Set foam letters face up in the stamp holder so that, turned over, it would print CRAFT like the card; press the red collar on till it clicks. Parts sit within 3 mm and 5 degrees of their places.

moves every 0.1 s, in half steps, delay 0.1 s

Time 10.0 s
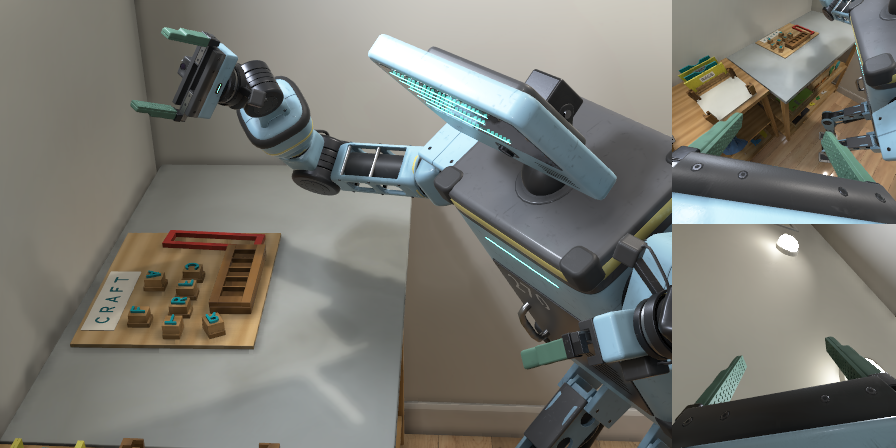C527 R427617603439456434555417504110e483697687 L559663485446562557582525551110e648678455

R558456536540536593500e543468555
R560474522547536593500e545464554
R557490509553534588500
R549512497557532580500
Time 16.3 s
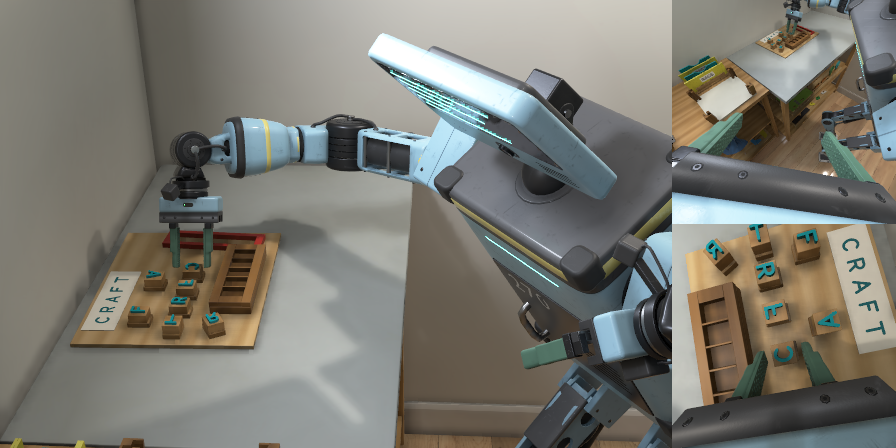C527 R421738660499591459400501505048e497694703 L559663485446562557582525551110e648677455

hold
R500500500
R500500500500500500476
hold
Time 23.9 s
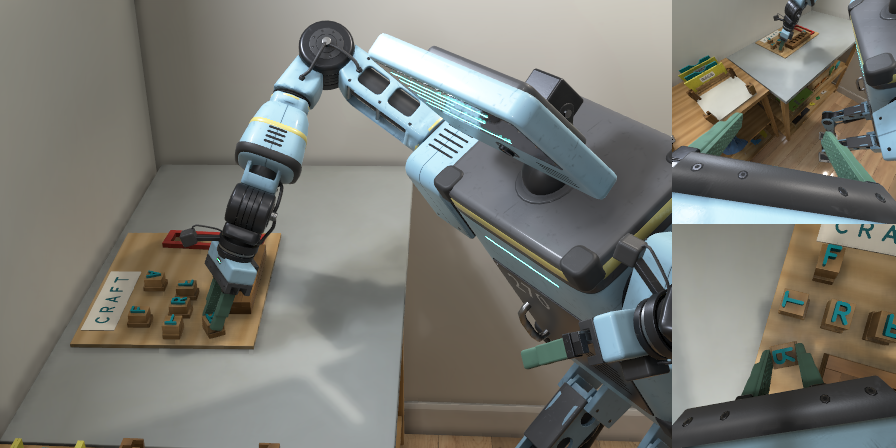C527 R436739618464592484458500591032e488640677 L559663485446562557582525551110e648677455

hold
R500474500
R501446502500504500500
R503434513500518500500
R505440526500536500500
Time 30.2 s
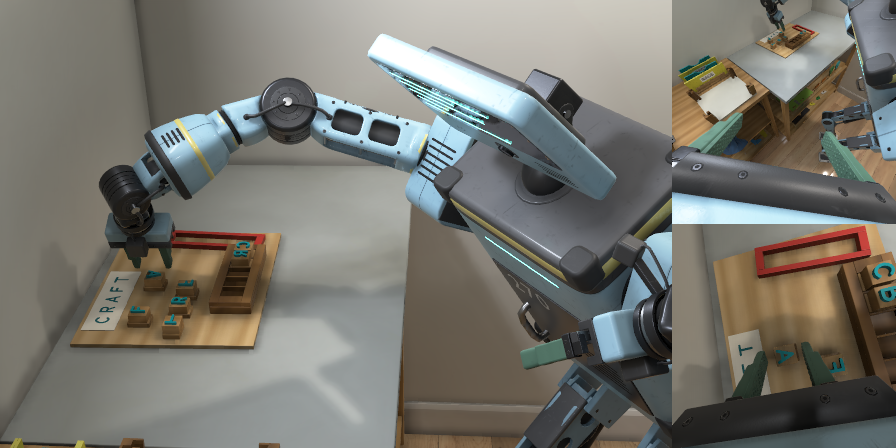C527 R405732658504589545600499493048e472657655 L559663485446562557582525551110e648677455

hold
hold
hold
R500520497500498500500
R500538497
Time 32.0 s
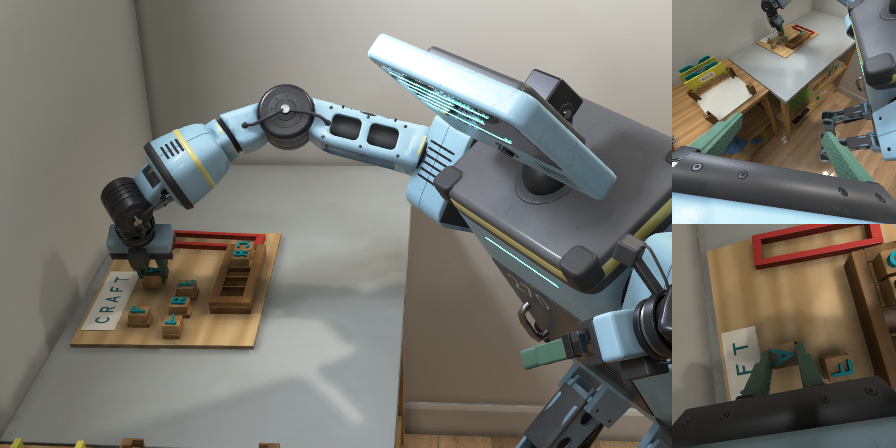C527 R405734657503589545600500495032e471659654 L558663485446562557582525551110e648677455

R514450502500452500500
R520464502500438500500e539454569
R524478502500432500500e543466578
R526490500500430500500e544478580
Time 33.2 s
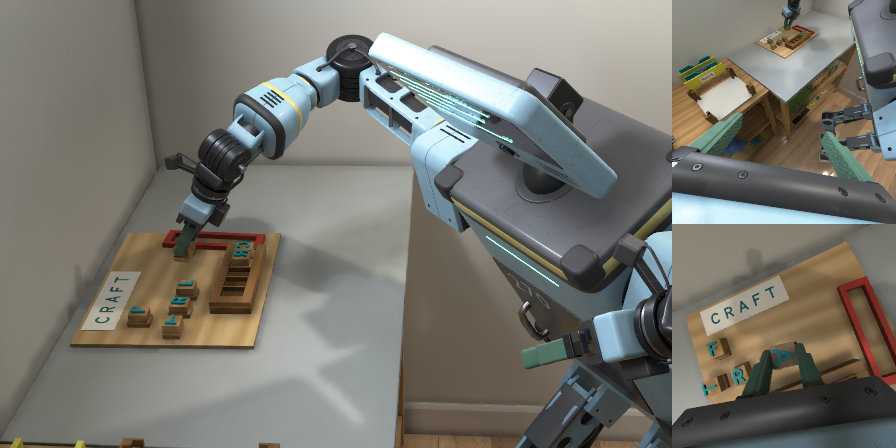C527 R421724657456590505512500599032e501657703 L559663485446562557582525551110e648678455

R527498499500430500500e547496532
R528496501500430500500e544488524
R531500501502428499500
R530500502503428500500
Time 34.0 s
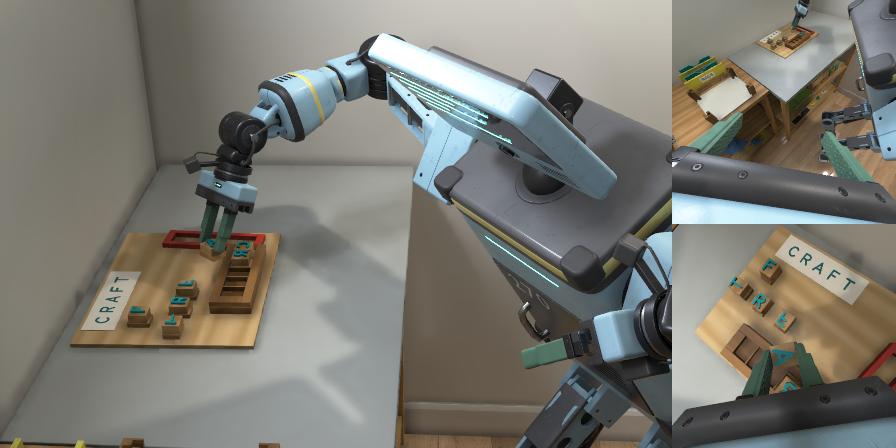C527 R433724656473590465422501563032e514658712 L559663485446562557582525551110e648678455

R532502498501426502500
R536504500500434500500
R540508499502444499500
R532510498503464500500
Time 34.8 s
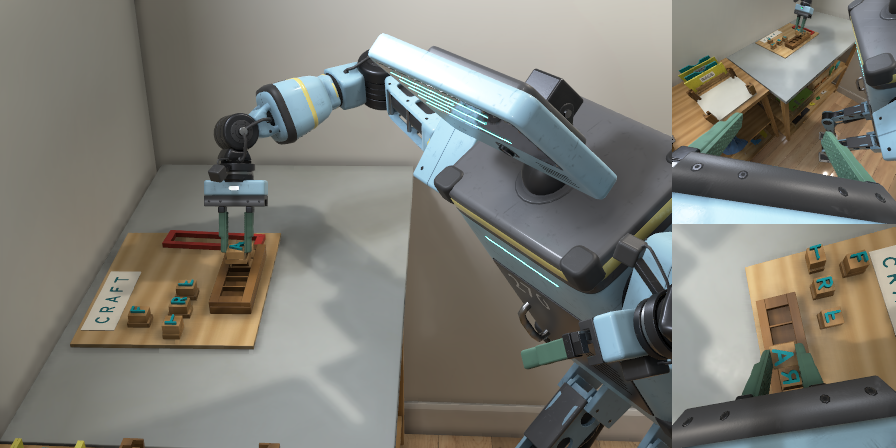C527 R444727655499590456400500504032e514664713 L559663485446562557582525551110e648677455

hold
hold
R500508500
R500518500
R500524500
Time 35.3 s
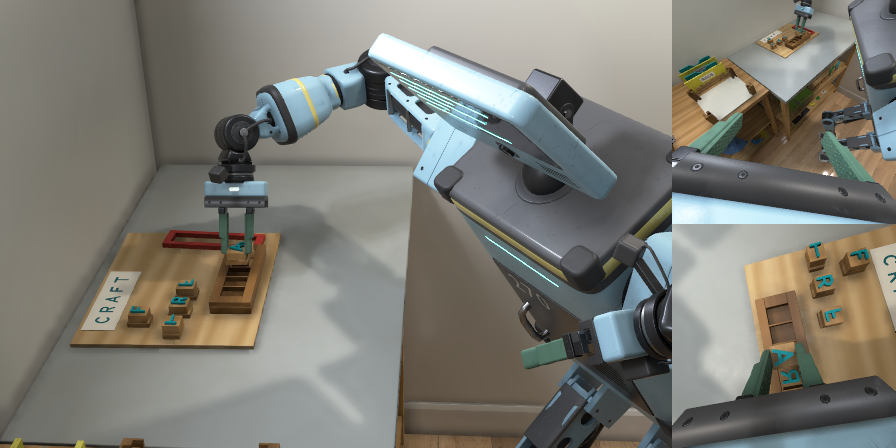C527 R444729656498590456400500505032e513664713 L559663485446562557582525551110e648677455

R500522500
R500522500500502500500
R500522500
R500518500
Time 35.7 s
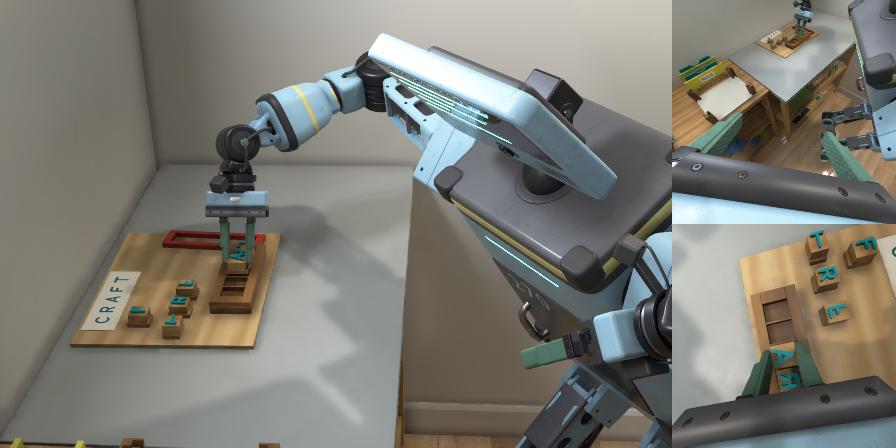C527 R444733656498590456400501505032e513665713 L559663485446562557582525551110e648677455

R500514500
R500508500
hold
hold
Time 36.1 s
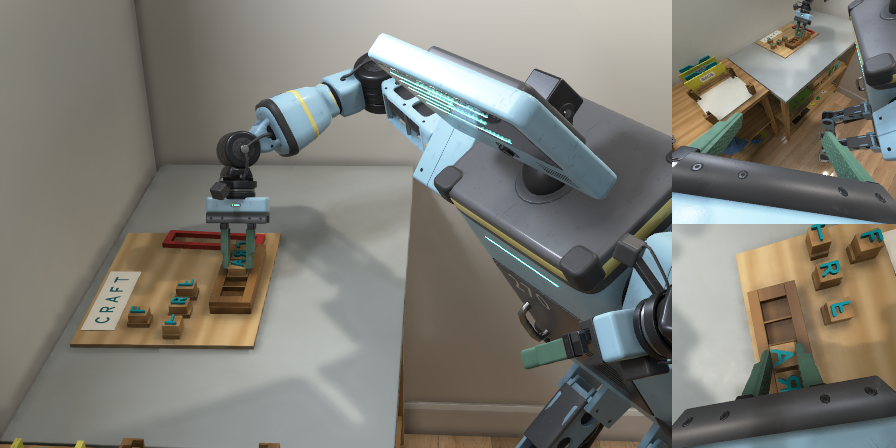C527 R444735655498590456400501505032e512666713 L559663485446562557582525551110e648677455

R500500500500500500516
hold
hold
hold
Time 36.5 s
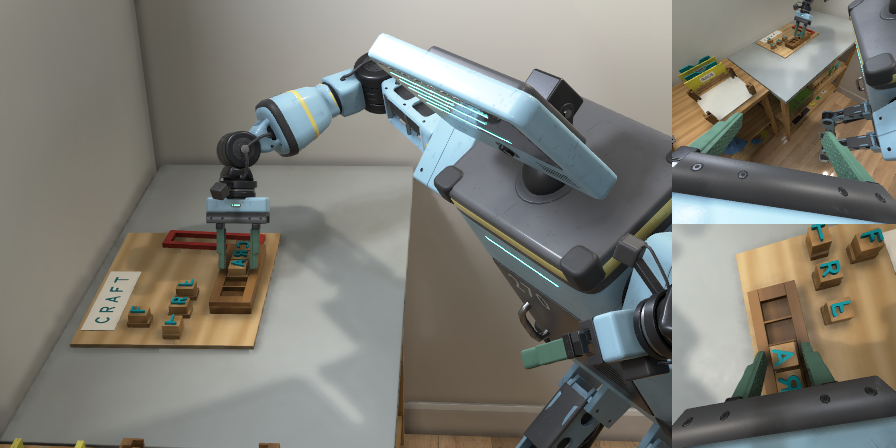C527 R444735655498590456400501505048e512666713 L559663485446562557582525551110e648677455

R500496500
R500478500
R493462498
R466462486502498499500
R438474472
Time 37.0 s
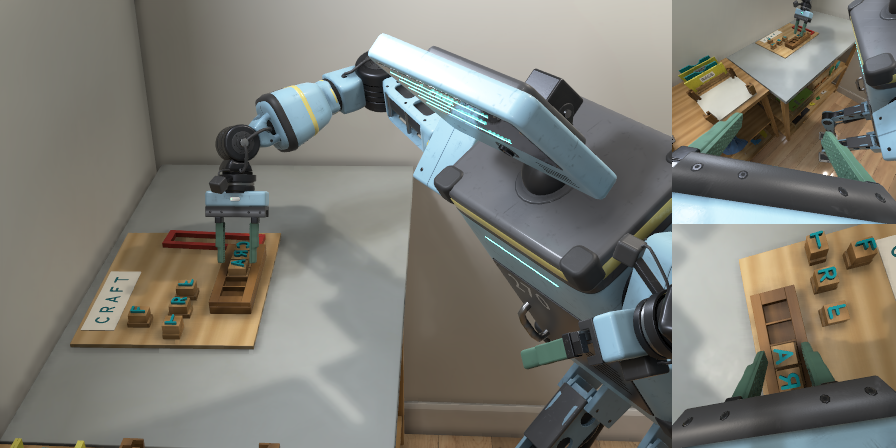C527 R444731655498590456400500505048e513665713 L559663485446562557582525551110e648677455

R423492466502500499500
R421504467503502500500e425626447
R432516472503500500500e431596437
R445522475
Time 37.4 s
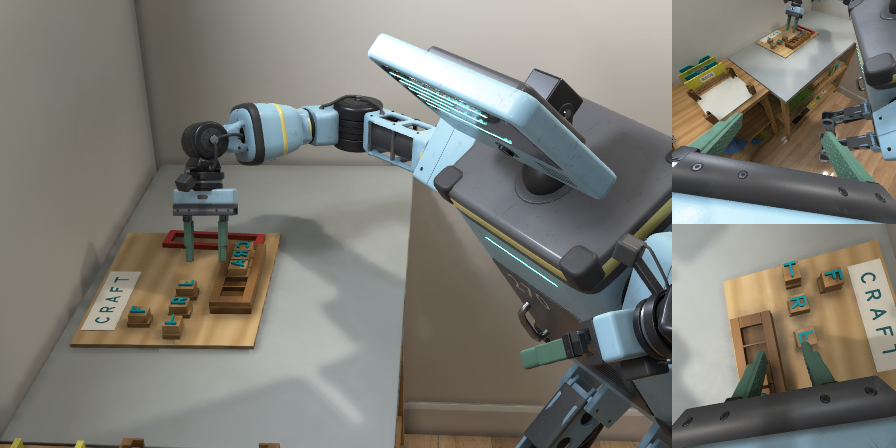C527 R427728648499591458400501505048e495692702 L558663485446562557582525551110e648677455

R468522485
R488514494
R498506501
hold
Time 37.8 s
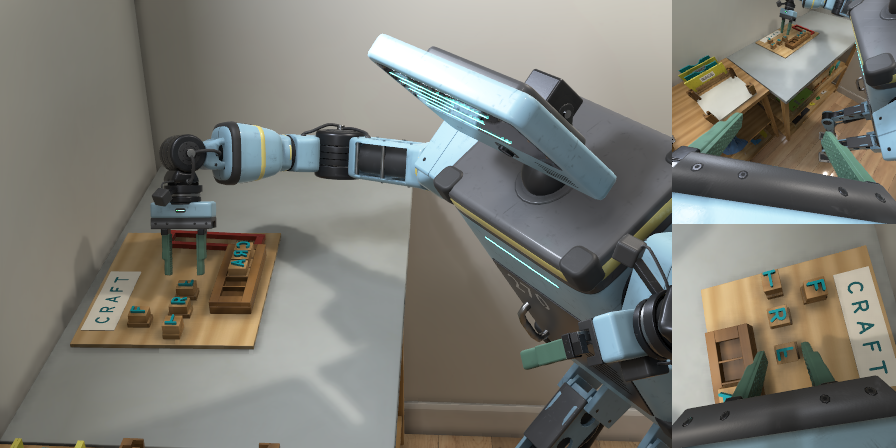C527 R421732645499591458400501504048e492696697 L559663485446562557582525551110e648677455

hold
hold
hold
R500520500
R500538500
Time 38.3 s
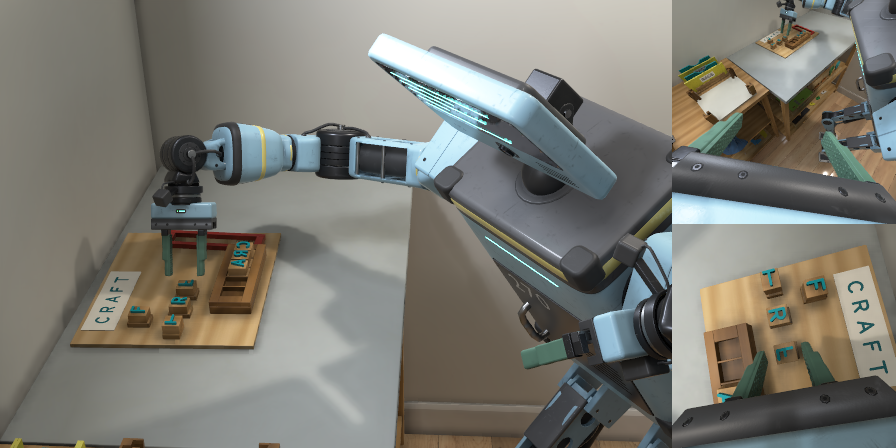C527 R421733645499591458400501504048e492696698 L559663485446562557582525551110e648677455

R500534500
R499520498
hold
hold
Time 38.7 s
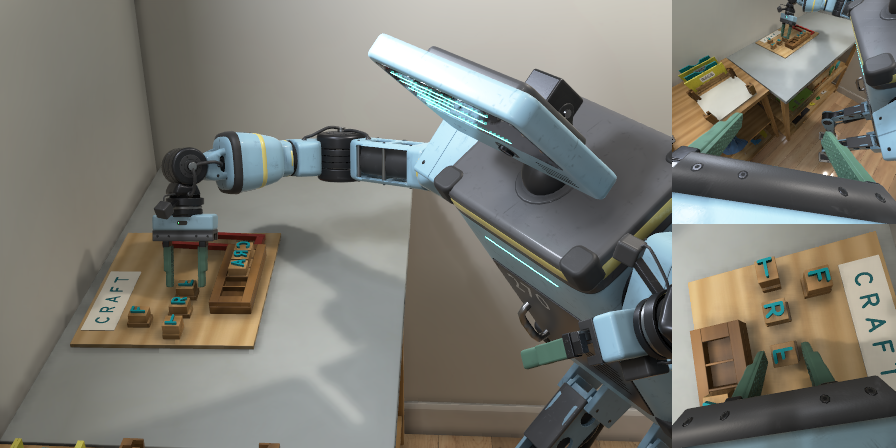C527 R421739645499591458400501504048e492698698 L559663485446562557582525551110e648677455

R500500500501500502476
hold
hold
hold
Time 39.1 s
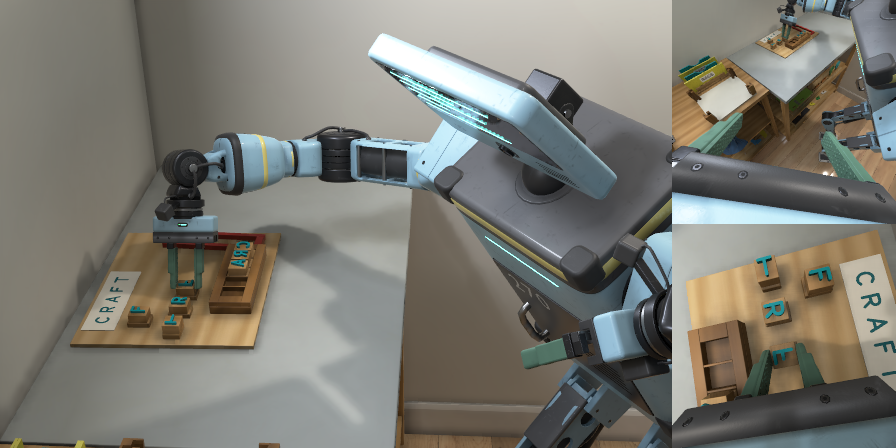C527 R421739645498591459400500504033e493698698 L559663485446562557582525551110e648677455

hold
hold
R500472500
R500446500499506498500
R503442500499530498500
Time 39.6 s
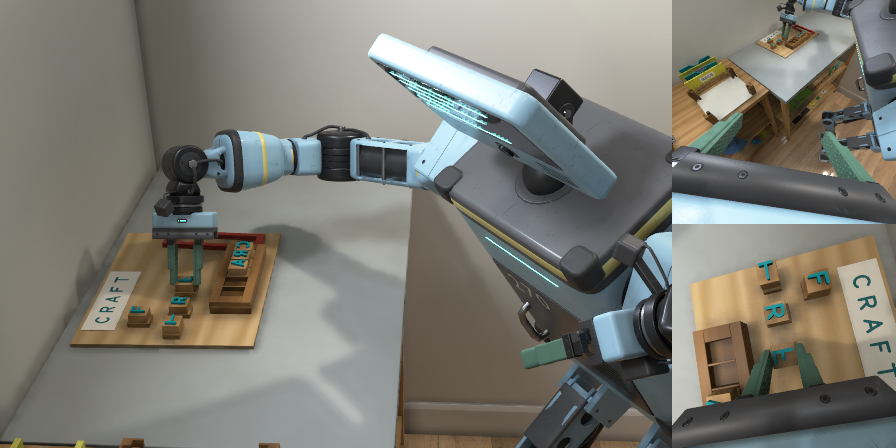C527 R421734645498591459400500506032e492696698 L559663485446562557582525551110e648677455

R506456501500556500500
R506470501500570500500
R508480501500574500500
R510484500498576501500
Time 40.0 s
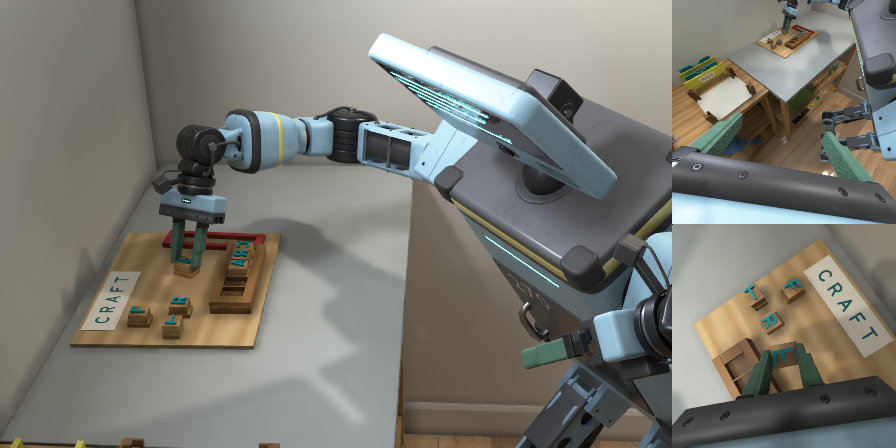C527 R422726645479591465414500552032e499687705 L559663485446562557582525551110e648677455

R514486502497576500500
R515490503499576498500
R517492502499578498500
R517496502500578500500
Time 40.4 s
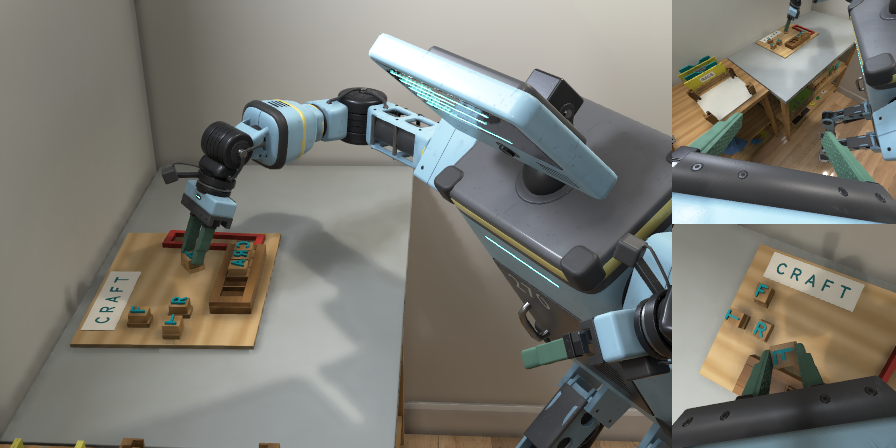C527 R425724646464591479450500587032e502681708 L559663485446562557582525551110e648677455

R518496504500578500500
R521498504500578500500
R521500504500578500500
R520502502500578500500e465550464
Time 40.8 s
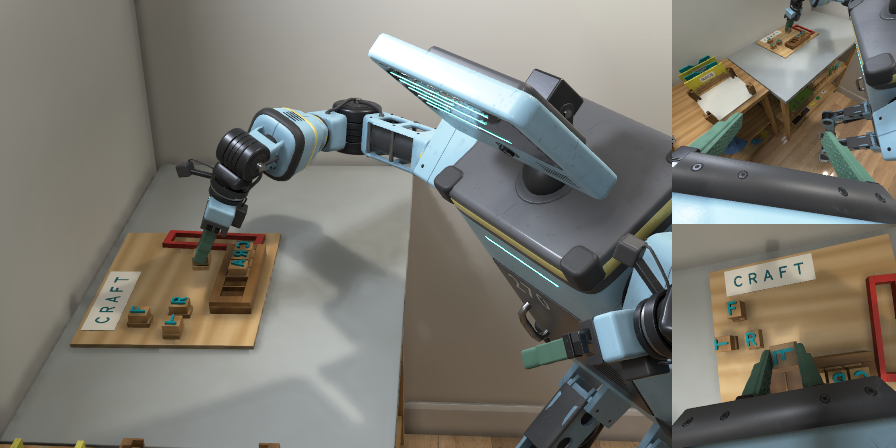C527 R430723647458591506513500599032e498689704 L559663485446562557582525551110e648677455

R520502502500578500500e460548455
R521502504500578500500e461532457
R521504504499576498500e465510464
R517500502500564500500e471488472
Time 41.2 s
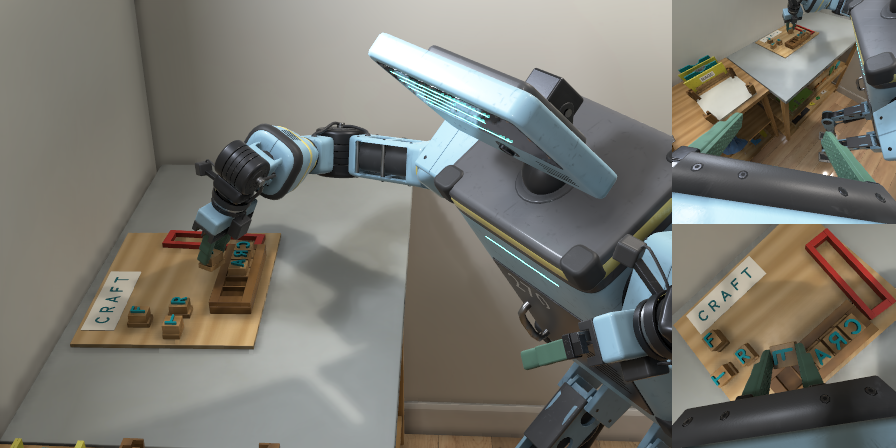C527 R433723647466590526560500580032e492695698 L559664485446562557582524551110e648678455

R516500501500554500500e478468482
R513502500499548498500e483454488
R514502502499550498500e487450493
R514502502500552500500e487454490
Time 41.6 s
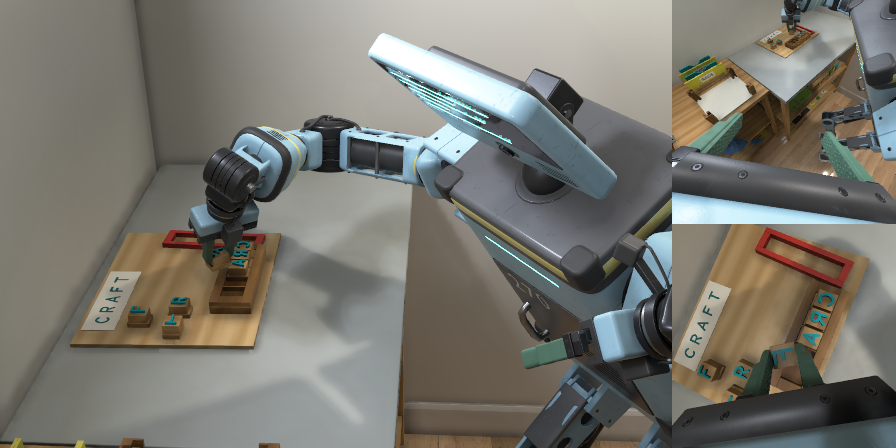C527 R436723647479590538587500549032e486689693 L559663485446562557582525551110e648677455

R517502502500552500500e489460489
R521504501499556498500e488466484
R526508500500560497500e490470487
R520510500502542499500e493482491
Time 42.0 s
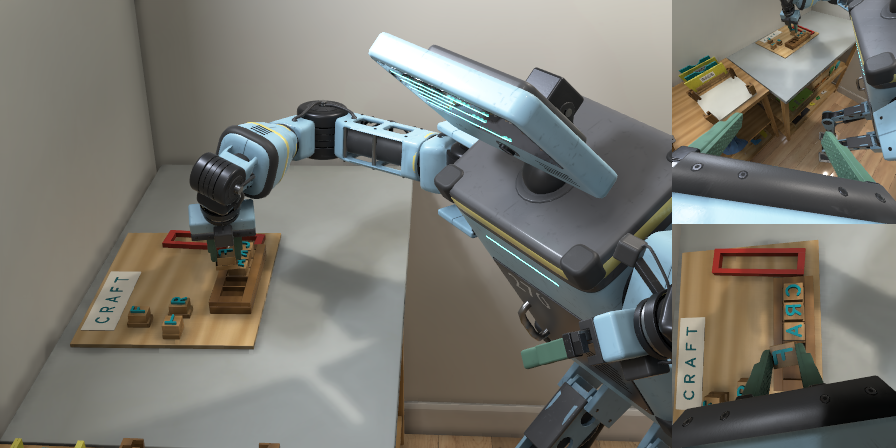C527 R441724648496590543600500510032e484680691 L559663485446562557582525551110e648677455

R513512500500518500500e499496498
R508508501
R503502500
R500502500500500500500
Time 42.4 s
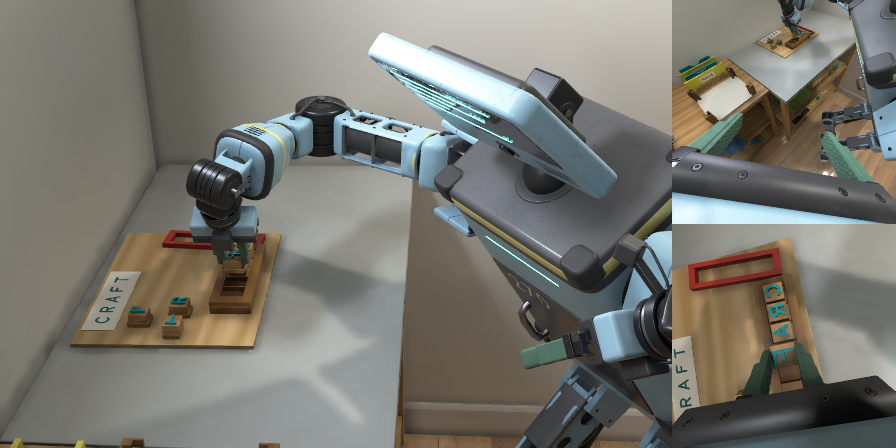C527 R443726648502590543600500496032e483678690 L559663485446562557582525551110e648678455

hold
hold
R500508500
R500518500
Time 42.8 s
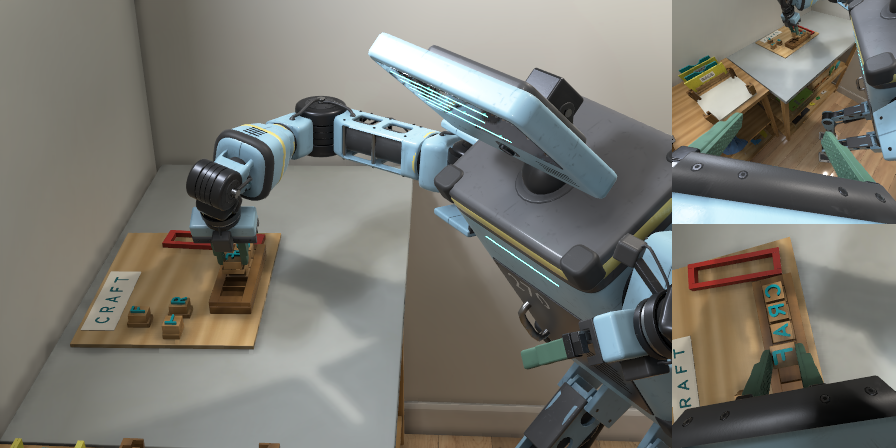C527 R443726648502590543600500496032e483678690 L559663485446562557582525551110e648678455

R500524500
R500524500
R500524500
R500522500
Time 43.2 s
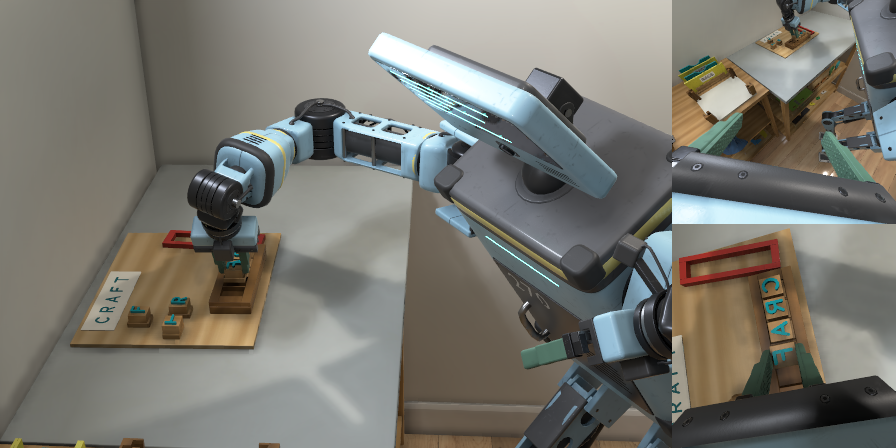C527 R443731648502590544600500496032e483680690 L559663485446562557582525551110e648678455

R500518500
R500514500
R500508500
hold
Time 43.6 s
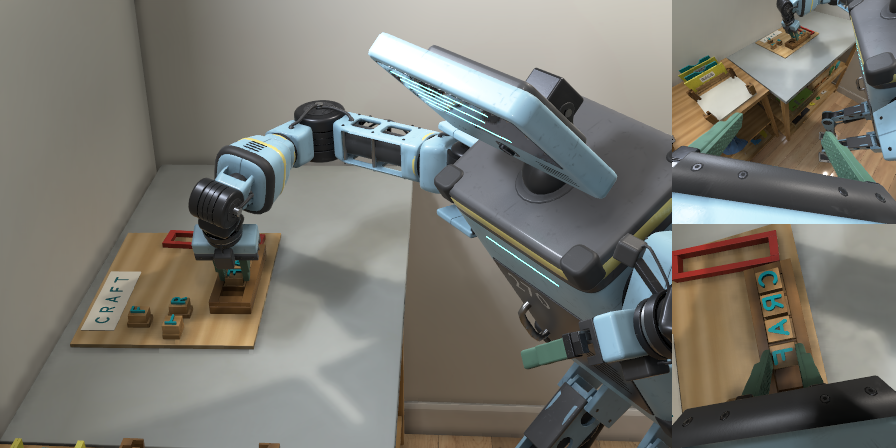C527 R443734648502590544600500496032e483681690 L559663485446562557582525551110e648678455

hold
R500500500
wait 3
R500500500500500500516
hold
hold
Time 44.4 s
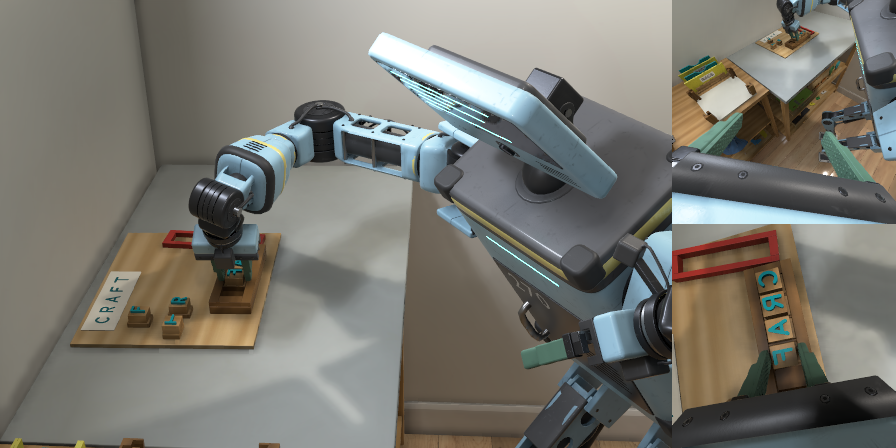C527 R443734648502590543600500496048e483681690 L559663485446562557582525551110e648678455

hold
R499492498
R496472495
R490460487499490498500
R478468472499468498500
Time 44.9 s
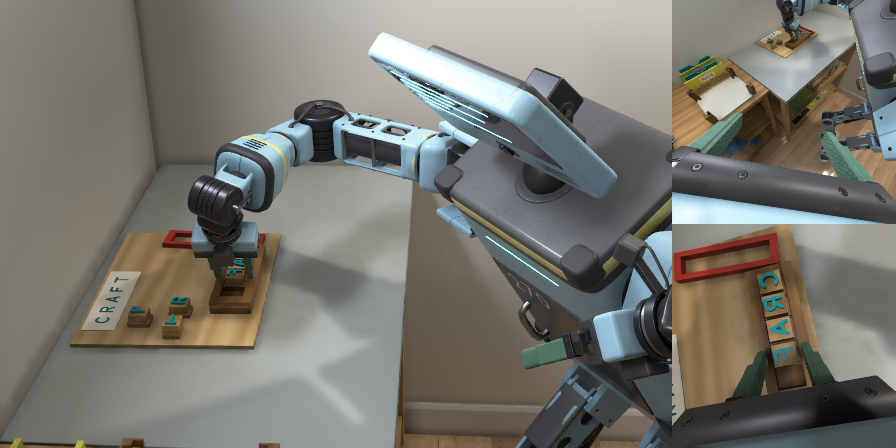C527 R443732648502590543600500496048e483680690 L559663485446562557582525551110e648678455

R469484461500448500500
R467494457501440502500
R469498461498438501500
R469502461498438501500
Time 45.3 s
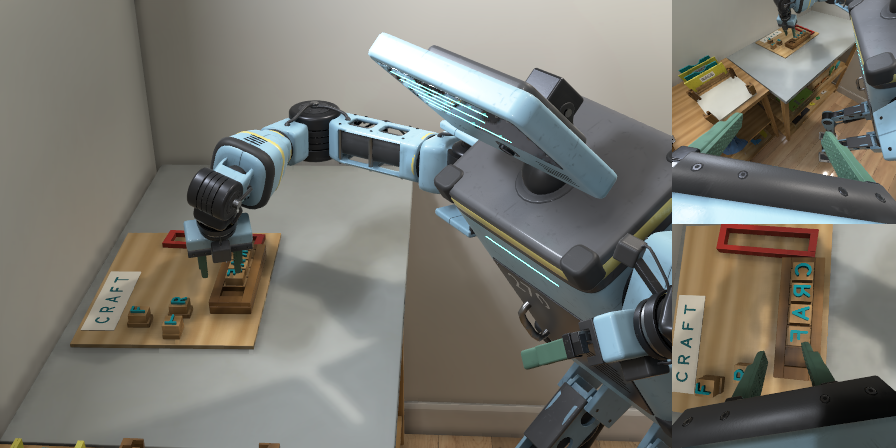C527 R436727639486590541594499534048e480679685 L559663485446562557582525551110e648677455

R468502462500438500500e498492497
R469502461500436500500
R469500461500436500500
R469500461498438501500
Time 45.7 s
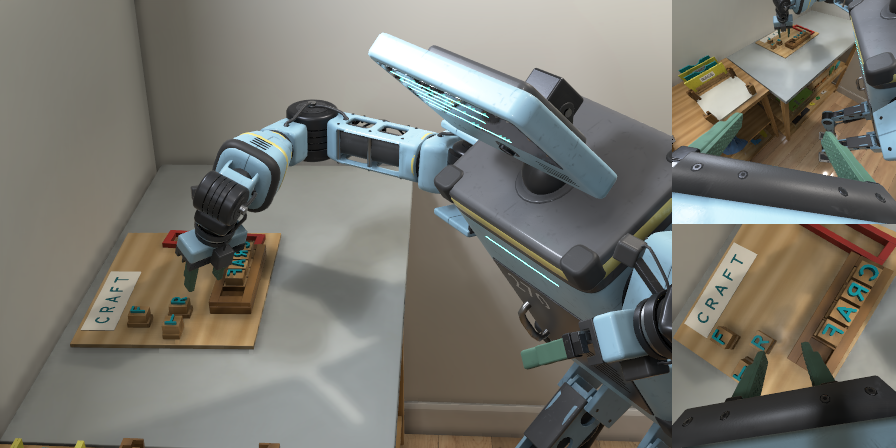C527 R430728632471590532572499570048e480678684 L559663485446562557582525551110e648678455

R469500461498438501500
R470502462501436502500
R469506463501440502500
R469512461498450501500e496498495
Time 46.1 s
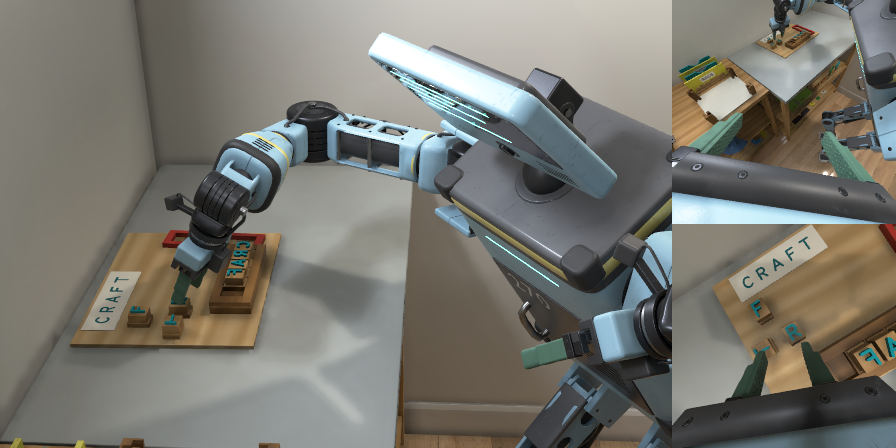C527 R423728622459590513526498596048e480679685 L559663485446562557582525551110e648677455

R473516465498464501500
R484516479500482500500
R494512492
R500506500
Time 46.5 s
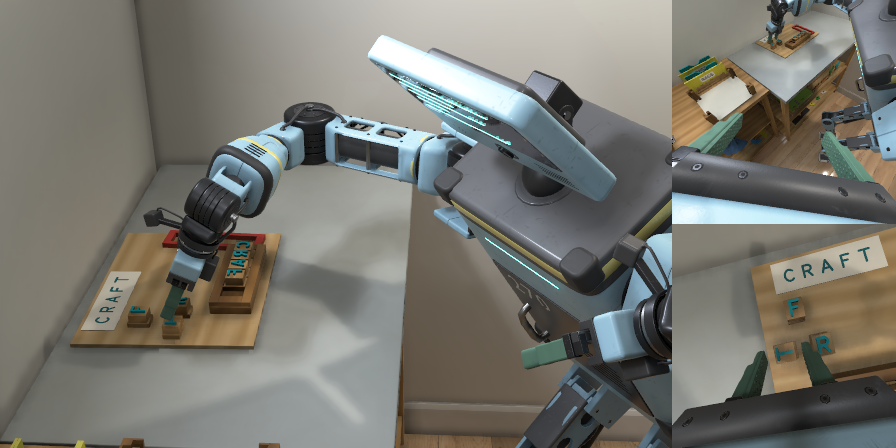C527 R418731616457590503505499600048e479679683 L559663485446562557582525551110e648677455

hold
hold
hold
hold
R500520500
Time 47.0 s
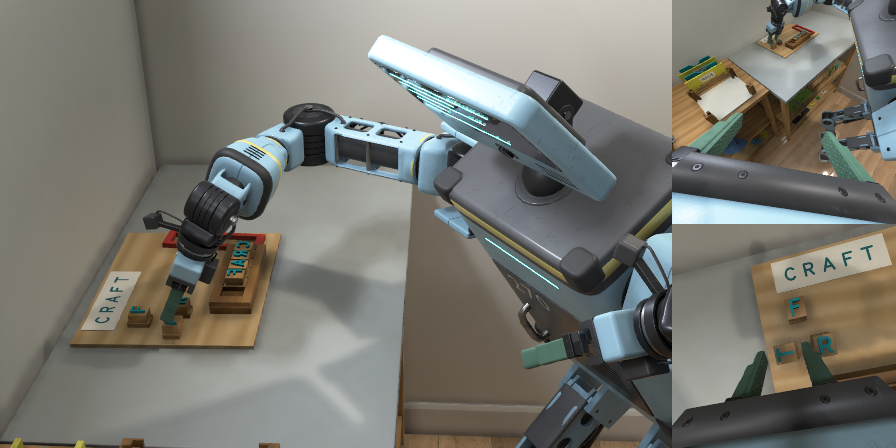C527 R418732616457590503505499600048e479679683 L559663485446562557582525551110e648677455

R500538500
R500536500
R500520500
R500508500
